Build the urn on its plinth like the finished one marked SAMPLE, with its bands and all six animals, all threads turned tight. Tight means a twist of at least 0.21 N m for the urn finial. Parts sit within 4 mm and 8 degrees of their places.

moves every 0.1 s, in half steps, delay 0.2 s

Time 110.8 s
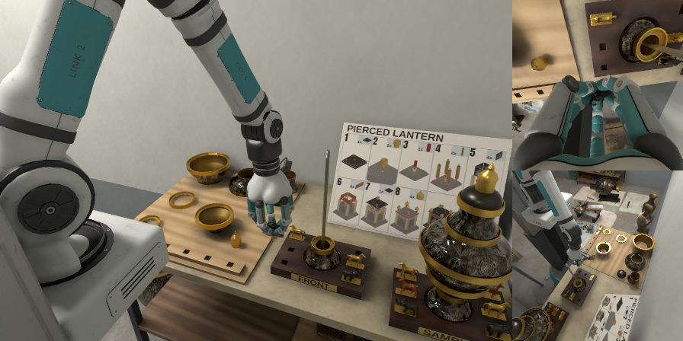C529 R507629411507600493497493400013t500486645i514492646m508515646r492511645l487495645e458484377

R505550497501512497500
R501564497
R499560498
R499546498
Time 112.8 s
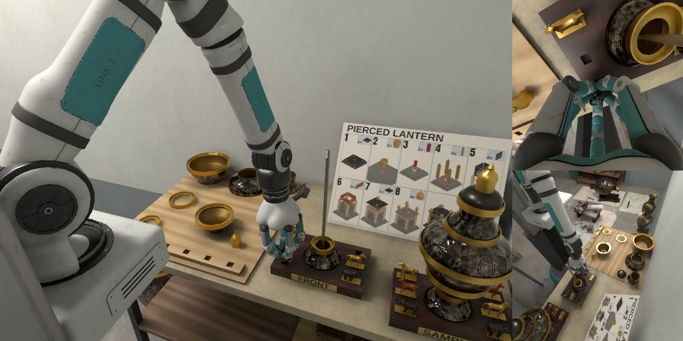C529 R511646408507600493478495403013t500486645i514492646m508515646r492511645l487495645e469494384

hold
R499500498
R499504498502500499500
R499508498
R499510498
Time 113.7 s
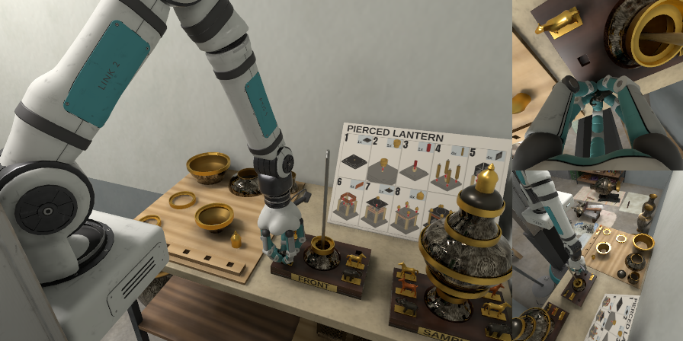C529 R511649409507600494478495403013t500486645i514492646m508515646r492511645l487495645e471495385

R498504501
R498508501i498504498
Rt500497501i501503499m502498499r498502501l498500500
R499502498t500493501i506501500m505502500r495506501l493498501
Rt500490502i510499501m507505501r493509502l490497502
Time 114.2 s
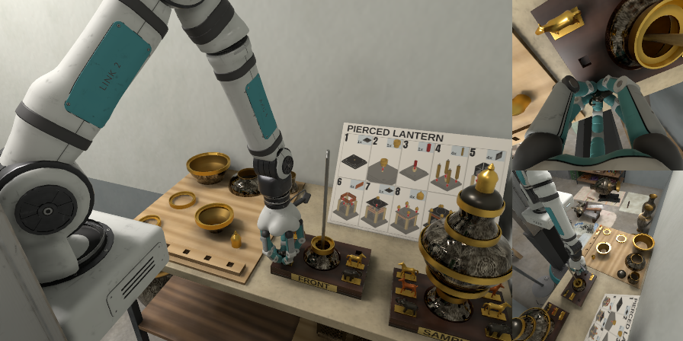C529 R511650409507600494478495403013t500486645i513493646m508515646r492511645l487495645e471496386

Rt500492501i510499501m506505501l489497502
Ri509500501m506505501l490497501
Ri507501501
R499498498i505501501m502501500l499500500
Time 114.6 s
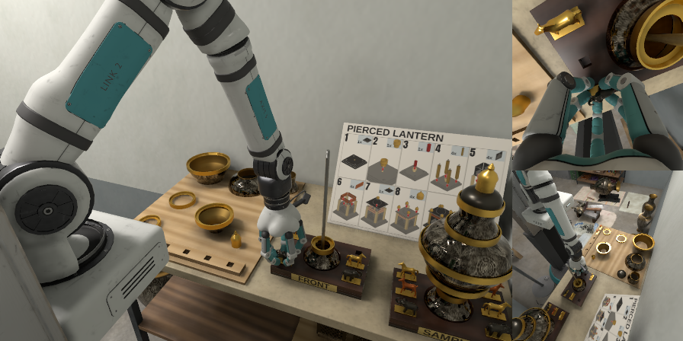C529 R510650409507600494478495403031t500476646i521491646m513519646r486519646l478493646e471496386

Ri500500501m499500500
Ri498500500
hold
hold
R499474498
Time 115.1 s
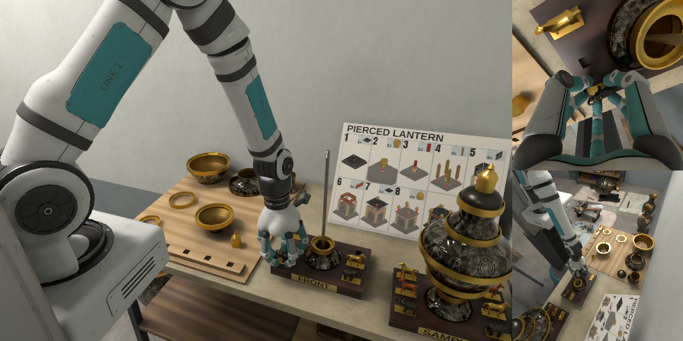C529 R510650409507600494478495403034t500475646i525492647m515521647r485520647l476492646e471496386

R499450498t500499500i500500499m501500500r499501500l499500500
R496442500
R487448502500498500500
R462464509501492502500t500499500
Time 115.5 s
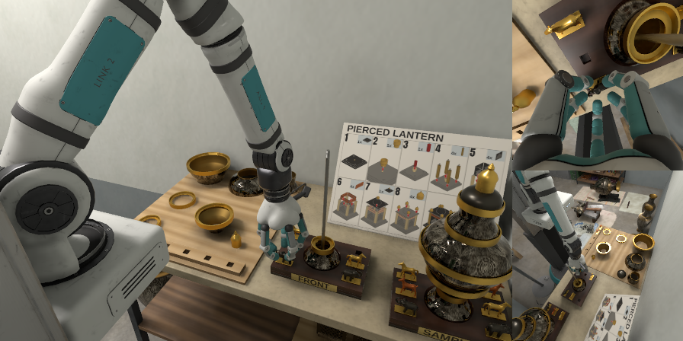C529 R510642409507600494478496403035t500475646i524492646m515521647r485520647l475492646e467491382

R435480517499488503500i500500501
R406492527499482503500
R389498533500476504500
R379496533503470505500
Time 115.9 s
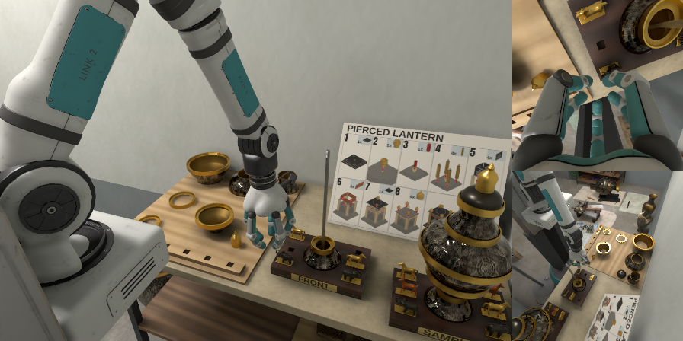C529 R498637413507600494486495401036t500474646i525492647m515521647r485521647l475492647e458486382

R379492533503466505500
R379488533503462505500
R379488533502460508500
R377490534502460508500
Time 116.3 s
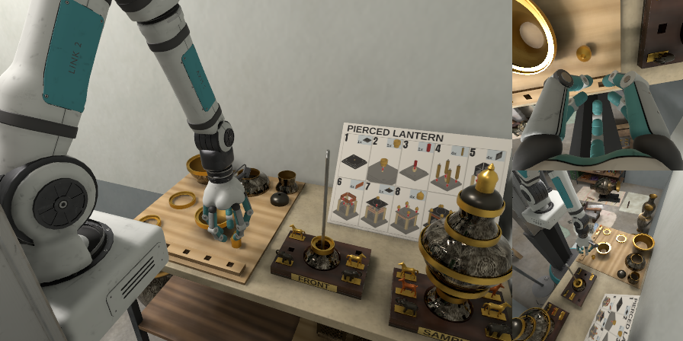C529 R472636421505600496511496401036t500474647i525492647m515521647r484521647l475492647e445482384

R378492536503462507500
R379488535503468505500
R381482534503474505500
R385480533503480505500
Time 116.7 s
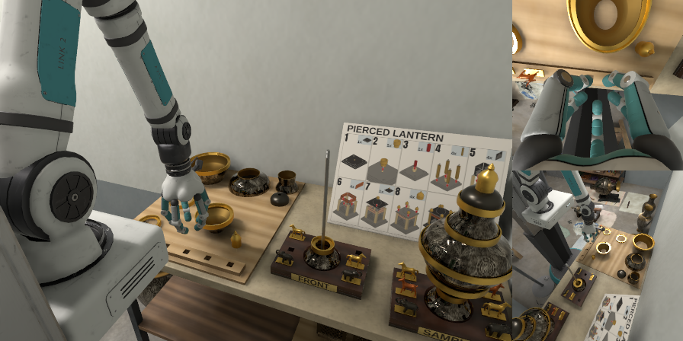C529 R446634428502600498537497407036t500474647i525492647m515521647r484521647l475492647e433480385

R395484530502484504500
R418494523502488504500
R444508518502492504500
R471522509
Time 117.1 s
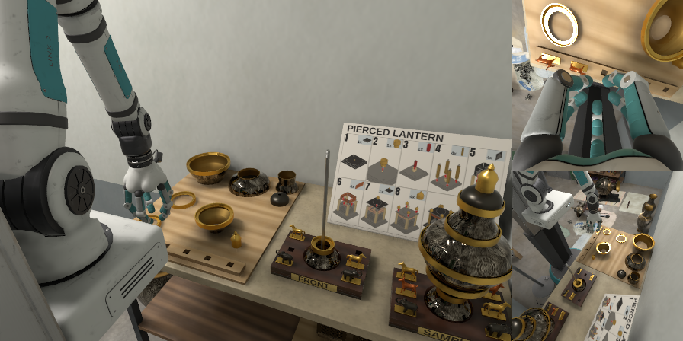C529 R424631435501600499549499413036t500474647i525492647m515521647r484521647l475492647e423480385

R492530502
R502520499
R502506499
hold
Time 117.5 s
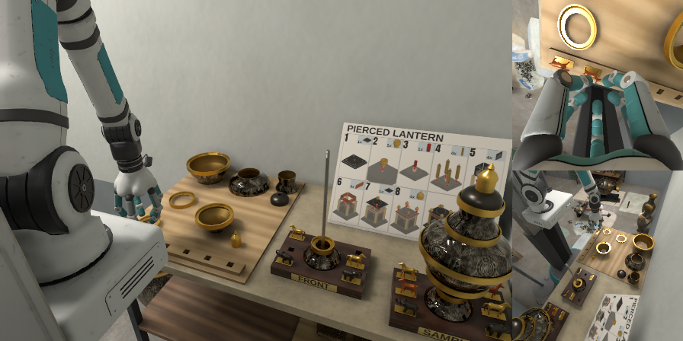C529 R420636436500600499550499413036t500474647i525492647m515521647r484521647l475492647e422483391

hold
hold
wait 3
R504518498502502499500
R504538500
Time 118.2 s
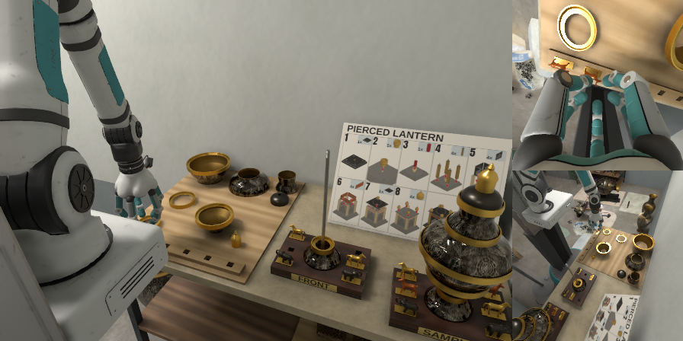C529 R420637436500600500550500413036t500474647i525492647m515521647r484521647l475492647e422483391

R504548500500502500500
R502548499
R501538497
R501524497
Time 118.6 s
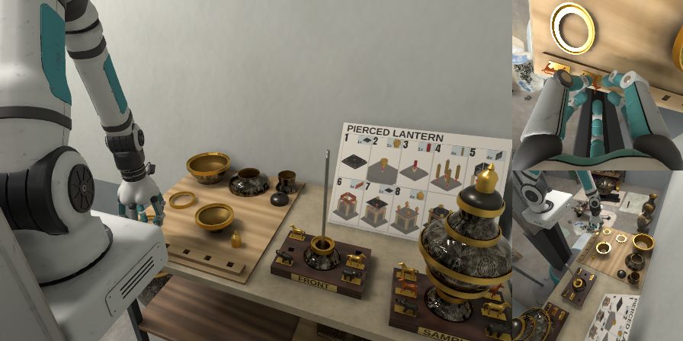C529 R420645437500600500549499413036t500474647i525492647m515521647r484521647l475492647e422488400

R501510497
hold
hold
Rt500502500i498501500m499499500r501499500l502500500
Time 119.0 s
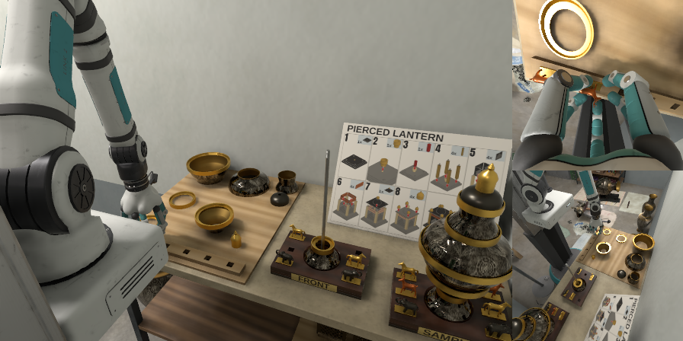C529 R420650437500600500549500413036t500474647i525492647m515521647r484521647l475492647e421491403

Rt500505500i494502500m497496500r503496500l505501500
Rt500508500i491503500m495493500r505493500l508502500
Rt500510500i494502500m494492500r506492500l510503500
Rt500505500i494502499m497496500r504496500l505502500
Rt500504500i496501500m497496500r503496500l505502500
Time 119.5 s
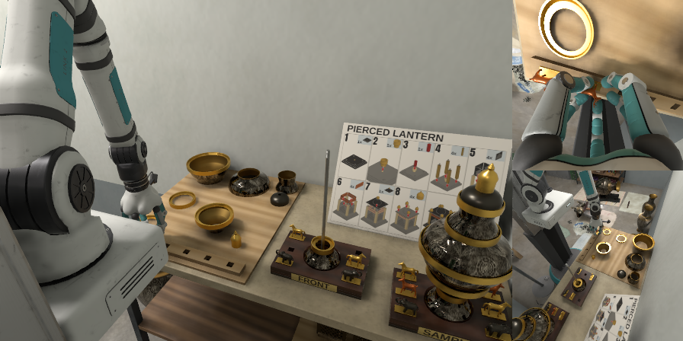C529 R420649437500600500549500413025t500480647i519494647m512517647r487517647l480493647e421491403

Rt500502498i495501497m498497497r502497497l505501497
Rm498497497r502497497
R501496497t500504498i494502498m497496498r503496498l507501497
R501486497l505499498
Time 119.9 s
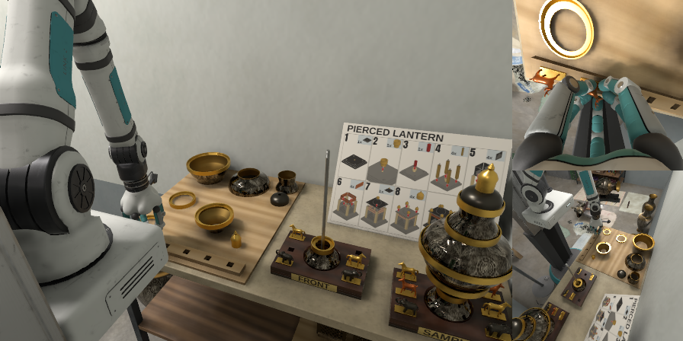C529 R420649437500600500549500413014t500484646i514496646m509511646r491512646l484496647e421491403

R501474497
R501462497i498501499l505498498
R501458497
R501472497
